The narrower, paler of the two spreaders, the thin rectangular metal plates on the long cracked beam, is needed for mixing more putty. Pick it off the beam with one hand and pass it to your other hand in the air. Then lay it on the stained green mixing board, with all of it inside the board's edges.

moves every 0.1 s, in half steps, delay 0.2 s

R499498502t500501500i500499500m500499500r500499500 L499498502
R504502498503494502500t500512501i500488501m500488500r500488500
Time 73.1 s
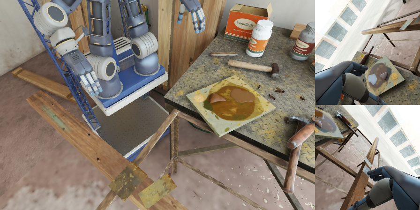C549 R438608369500600500564500423081t513490603i518589604m503590605r489590602e438558465 L525590422500600500437500577081t513510603i518411604m503411605r489410602e456557502

R514506490507482504500t500511501i500486501
R529514478513464513500t500514500i500487500m500488500r500489500
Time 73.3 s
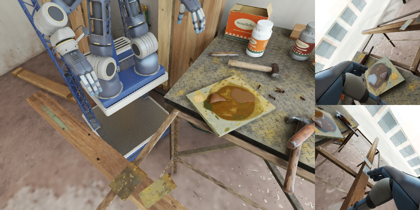C549 R438608368499600501565501424080t513493604i518585605m503586605r489586602e437558464 L525590422500600500437500577081t513510603i518411604m503411605r489410602e456557502

R544522469517448521500t500512500i500489500m500488500r500489500
R562532457520436528500t500513500i500488500m500488500r500488500
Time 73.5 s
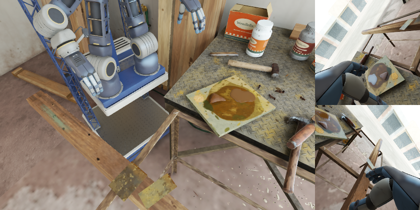C549 R441609366495600505573507432062t513502604i518575605m503578605r489578602e434556459 L525590422500600500437500577081t513510603i518411604m503411605r489410602e456557502

R576540447518430531500t500513500i500488500m500488500r500488500
R583546442514430533500t500504500i500496500m500494500r500493500
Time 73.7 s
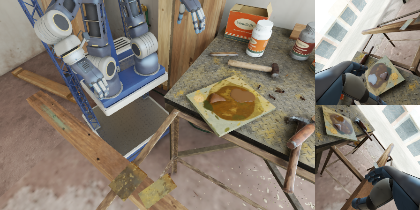C549 R447613362483598510585520452047t513510604i518568605m503570605r490570602e429553447 L525590422500600500437500577081t513510603i518411604m503411605r489410602e456557502

R589548441509434534500t501509499i500496499m500498499r500494500
R591548442503440535500t500503500i500497500m500495500r500495500
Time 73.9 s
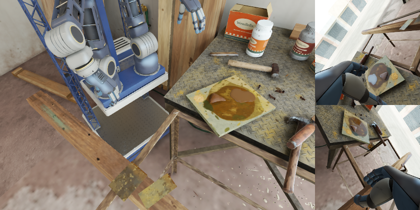C549 R455618355468594509592533477035t513516604i518562605m503564605r490564602e425553431 L525590422500600500437500577081t513510603i518411604m503411605r489410602e456557502

R589548441499444538500t500503500
R588548443494448539500t500499500i500500501m500498500
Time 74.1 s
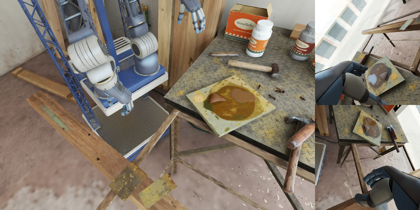C549 R462621350458591504590542494032t513518604i518561605m503564605r490562602e424554423 L525590422500600500437500577081t513510603i518411604m503411605r489410602e456557502

R588550443490452537500t501512498i500493499m500498499
R587550445487456537500t500501500i500498500m500499500
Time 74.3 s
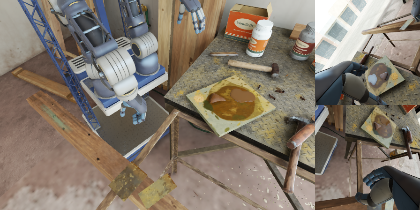C549 R471627343445584494583555512028t513519604i518559605m503560605r490560602e426558407 L525590422500600500437500577081t513510603i518411604m503411605r489410602e456557502

R585550444485460538500t500508498i500494498m500496499
R583550442481462536500t499495501i500503500m500500501
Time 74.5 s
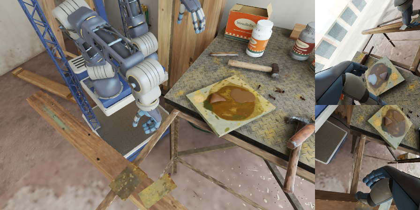C549 R481632337437575481572566523021t513524604i518556605m503559605r490559602e433564395 L525590422500600500437500577081t513510603i518411604m503411605r489410602e456557502

R583552442480466535500
R579554442477470535500
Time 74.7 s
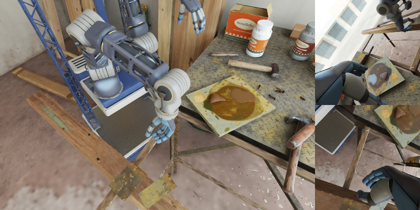C549 R490637330431564467558577528018t513525603i518555604m503557605r490559602e444571386 L525590422500600500437500577081t513510603i518411604m503411605r489410602e456557502

R573558440474474536500
R554558444476478537500
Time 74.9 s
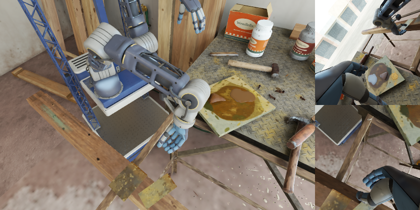C549 R501644322427549451540587528025t512521604i518558605m503559606r490559602e461585380 L525590422500600500437500577081t513510603i518411604m503411605r489410602e455557502

R529558452479480539500
R509546465484486535500
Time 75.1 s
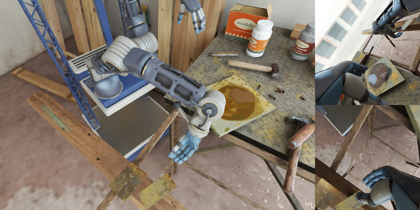C549 R508650315426534442526594522026t512520604i518559605m503559606r490559602e471595378 L525590422500600500437500577081t513510603i518411604m503411605r489410602e455557502

R494532480491492525500
R491516489496496514500
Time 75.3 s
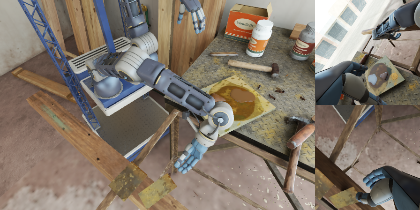C549 R509654311426523437514597519026t512520604i518559605m503559606r490559602e475599378 L525590422500600500437500577081t513510603i518411604m503411605r489410602e455557502

R495506497498498506500
hold
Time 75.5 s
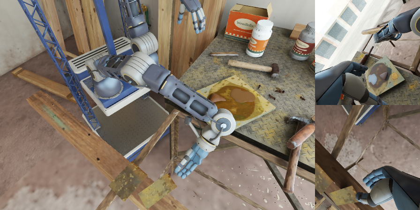C549 R508657309426515435505599516026t512520604i518559605m503559606r490559602e479605378 L525590422500600500437500577081t513510603i518411604m503411605r489410602e455557502

hold
hold
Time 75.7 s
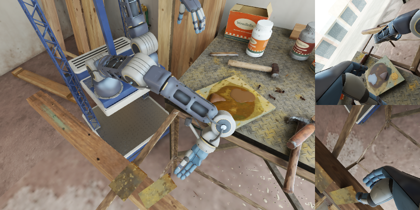C549 R508657309426514434504599516026t512520604i518559605m503559606r490559602e479605378 L525590422500600500437500577081t513510603i518411604m503411605r489410602e455557502

hold
hold
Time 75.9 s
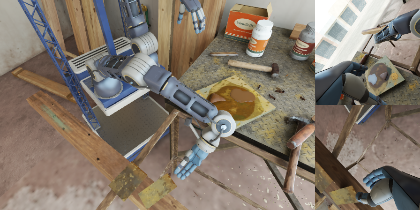C549 R508657309426514434504599516026t512520604i518559605m503559606r490559602e479605378 L525590422500600500437500577081t513510603i518411604m503411605r489410602e455557502

R494496501
hold
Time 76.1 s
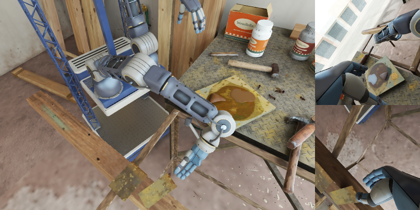C549 R508657309426514434504599516026t512520604i518559605m503559606r490559602e479605378 L525590422500600500437500577081t513510603i518411604m503411605r489410602e455557502

hold
hold
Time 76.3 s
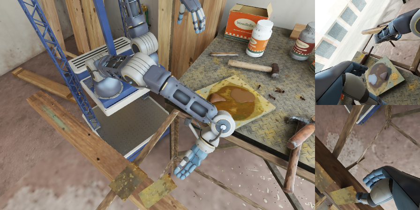C549 R507657309426514434504599516026t512520604i518559605m503559606r490559602e479605378 L525590422500600500437500577081t513510603i518411604m503411605r489410602e455557502

R497498498t500504500i500496500m500496499r500496500 L501502498499496504500t500494501i500506501m500507500r500507500
R491498492t501505499i500498500m500498499 L504506493498492511500t500489501i500512501m500512500r500512500
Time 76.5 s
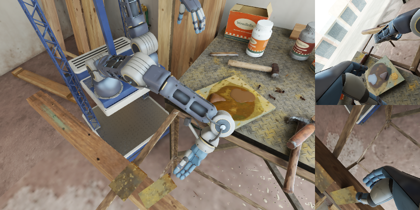C549 R508657309426514434504599516026t512520604i518559605m503559606r490559602e479605378 L525590422500600500437500577081t513510603i518411604m503411605r489410602e455557502

R482496483t500503500i500497500m500497500 L510510485497484522500t500487501i500513501m500512500r500512500
R474496478t500504499m500499500r500495500e481496485 L514514478496476531500t500488500i500511500m500512500r500512500
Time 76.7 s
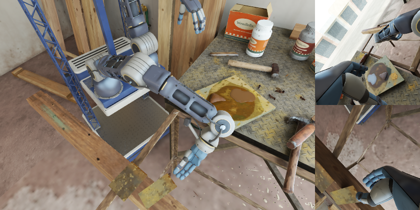C549 R507657308426514434504599516021t513523604i518556605m503556605r490556602e478605377 L526591421496600500435498576075t513505604i518418606m503417605r489417602e456557500

R470498476t500502500i500496500m500496500r500495500e477496485 L518520469496472536500t500489500i500511500m500512500r500512500
R470498476t500503500i500496500m500495500r500494500 L520526463496474538500t500489500i500510500m500512500r500512500
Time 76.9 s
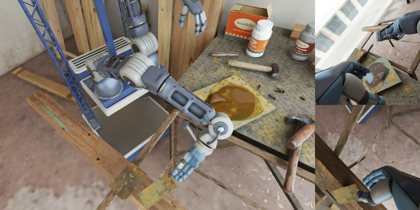C549 R505657307426514434504599516019t513524604i518556605m503556605r490555602e478605377 L526592420488599498430493571063t513498605i518424606m503423605r490422602e458556499

R479498481i500496500m500495500r500494500 L525534454499474542500t500489500i500510500m500511500r500511500
R486498488t500503500i500496500m500495500r500494500 L530538448500474540500t500495500i500501500m500501500r500505500
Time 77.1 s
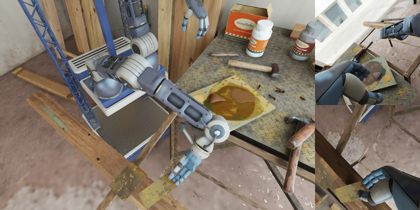C549 R502657304426514434505599516016t513526604i518554605m503554605r490552602e475604375 L528594416475597495425484564049t513492605i518431606m503430605r490430602e462554494

R493498496t500503500i500496500m500495500r500494500 L532540444501476542500i500504500m500504500r500504500
Rt500503500i500495500m500495500r500495500 L532540444501476542500i500502500m500501500
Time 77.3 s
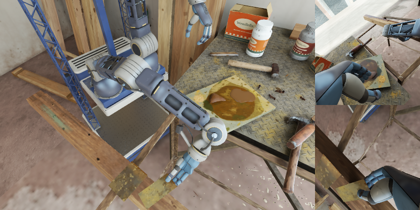C549 R500657302426514434504599516011t513527604i518551605m503550605r489547603e474604374 L531599409458590491422469555036t513485605i518436606m503437605r490437602e472553484

Rt500503500i500495500m500495500 L530542443502476540500t500494499i500506499m500504499r500501500
R499496502498500499500t500503500i500495500m500495500 L529544442504476538500t500497500i500502500m500501500
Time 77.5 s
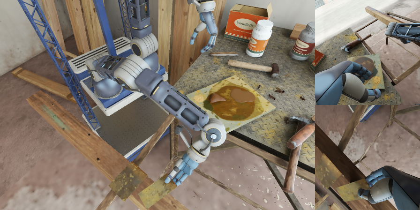C549 R500657301426514434504599516006t513529604i518548605m503547605r489544603e473604374 L535603402445582488424456548035t513485605i518438606m503438605r490439602e480553476

R501490506498498499500t500504501i500495500 L530544443504476538500t500494499i500504499m500502499
R504480508498494499500 L530542443504478538500t500501500i500499500m500500501
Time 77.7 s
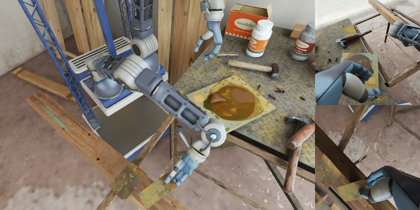C549 R500657301426514434505599515001t513531604i518545605m503544605r489543603e473604374 L538608396435574483427445540029t513482604i518440605m503439605r490439602e487554469

R509466515502484501500t500504499i500497499m500498499r500496499 L529542442504478538500t500501500
R511452524503470502500t501510495i499494497m500497498 L529542442503478535500
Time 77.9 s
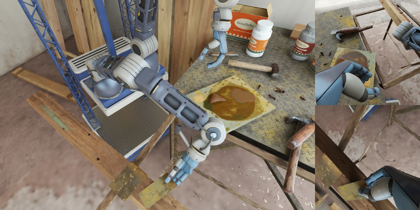C549 R500655302427514433505599515000t513532605i518544606m503543606r489542603e473602375 L541612389426564479433434533027t513480604i518441605m504440605r490439602e495557461

R516446542506454506500t501516492i499491495m500495497 L529542445503478535500
R518446557509442508500t501515493 L527544444504480534500m500500499
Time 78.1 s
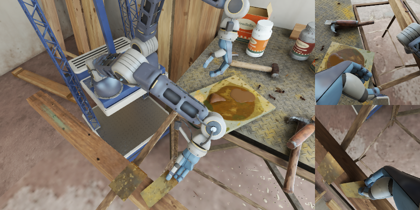C549 R501652303432514428503599516000t513532605i518543606m503542605r489540602e472599376 L543616384421556475438427528029t513481604i518440605m503439606r490439602e499559458

R520456571511436509500t501515494i499490496m501495498r501498499 L524544442504480534500
R519466577509434511500 L521542439504482534500
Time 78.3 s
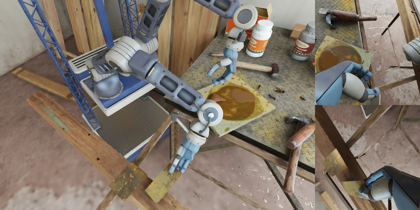C549 R504645309451515414495598519000t513534604i518543605m503541605r489539602e466586383 L547621376416544468449417521030t513482604i518440605m503439606r490439602e509565449

R519474580508436510500e445432550 L516542439504484534500
R518476581509438508500m500496498r500499500 L510542437505486532500
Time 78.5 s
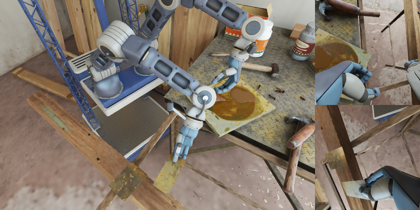C549 R508641317473516405486597520000t513534604i517543605m504541605r490538602e460577389 L549626370413534463458411517030t513482604i518440605m504439605r490439602e515571444

R519478580506440506500 L497538438505488532500
R519478580504442505500 L486534441505490532500
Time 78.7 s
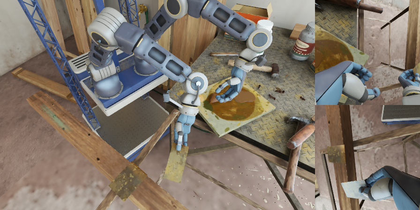C549 R510639326495519402478596519000t513533604i517543605m504541605r490538602e454570394 L550630363412524459469406513030t513482604i518440605m503439605r490439602e521577438

R519478577503442502500 L474526449507492533500
R518478574502444501500 L466520461510492533500
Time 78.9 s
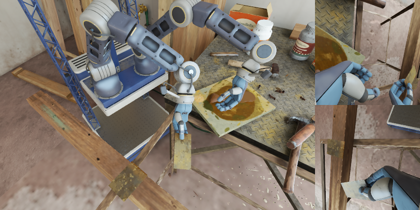C549 R513637334516520403473595515000t513533604i517543605m503541605r490538602e449565401 L549634356411514456480402510030t513482604i518440605m504439605r490439602e525583434

R515482565500448500500 L465512472511492534500
R514484552501454498500 L471508483511492531500
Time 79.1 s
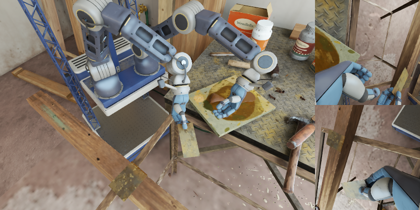C549 R516635342537521409470595509000t513533604i517543605m503541605r490538602e444560407 L546636351411505454492400506030t513482604i518440605m504439605r490439602e526587431

R509488537499466497500 L478504490508494524500
R505492525498478499500 L484502495506496516500
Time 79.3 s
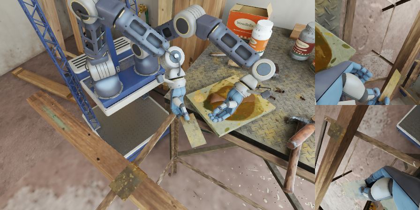C549 R518634348552521417469595504000t513533604i517543605m503541605r490538602e440558413 L543637349413496451504400501030t513482604i518440605m504439605r490439602e527590429

R501496513 L492498497
R499496504500496500500
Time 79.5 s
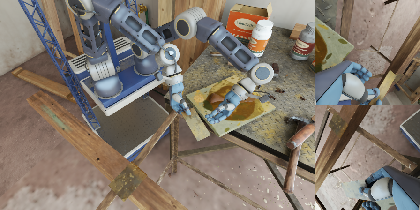C549 R519633351559520422469595501000t513533604i517543605m503541605r490538602e438557415 L541637348414491450511401499030t513482604i518440605m504439605r490439602e528591429

hold
L499498502500500500500
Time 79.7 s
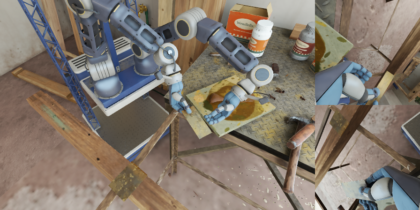C549 R520633352560520423469595500000t513533604i517543605m503541605r490538602e438556416 L541637348414491450511401499030t513482604i518440605m504439605r490439602e528591429

Lt500496500i500505500m500504500r500505500
L494498498501500498500
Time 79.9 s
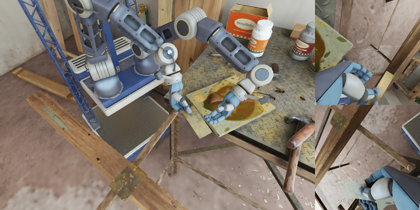C549 R520633352561520423469595500000t513533604i517543605m503541605r490538602e438556416 L541637348414491450511401498030t513482604i518440605m504439605r490439602e528591429

L489498495504502498500t500496500i500505500m500504500r500505500
L481496490508502496500t500496500i500503500m500504500r500504500
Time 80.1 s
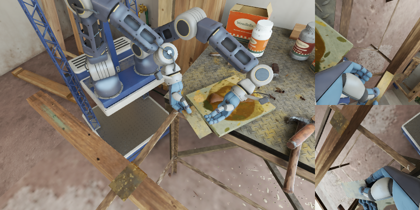C549 R520633352561520423469595500000t513533604i517543605m503541605r490538602e438556416 L541637348414491450511401498026t513480604i518442605m504441605r490441602e528591429

L472496484511502495500t500499500i500501500m499500500
L467494481509504494500t500493499i500504499m500501500r500501500
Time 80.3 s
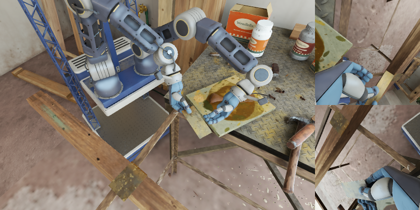C549 R520633352561520423469595500000t513533604i517543605m503541605r490538602e438556416 L539637347414494450510401495020t513477604i518445605m504444605r490445602e526590428

L471496483508502496500t500499500i500501500r500505500
Rt500515494m500497499 L476496489t500495498i500504499m500502499
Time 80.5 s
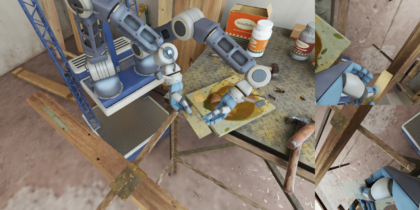C549 R520633352561520423469595500000t513533604i517543605m503541605r490538602e438556416 L535637344413498451507401492018t513475604i518446605m503444605r490446602e524590426

L483498493t500498500i500503500m500504500r500506500
Lt500498501r500506500
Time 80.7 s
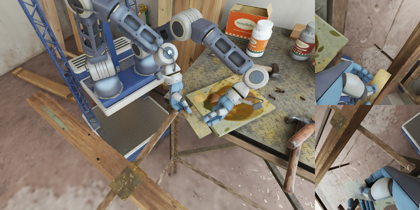C549 R520633352561520423469595500000t513534604i517543605m503541605r490538602e438556416 L533636343413499451507401490015t513473604i518448605m503445605r490449602e523589425

Li500502501m500503501r500506500
Lt500498501i500503501m500504501r500505500
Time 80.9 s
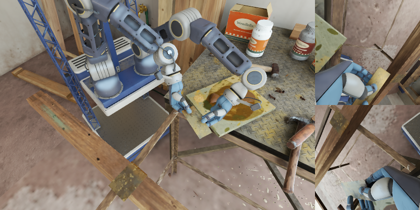C549 R520633352561520423469595500000t513534604i516543605m503541605r490538602e438556416 L532637342413499451507401490011t513472603i518450605m503447605r489452602e522589425

Lt500496500i500504500m500505500
Lt500495500i500506500m500506500
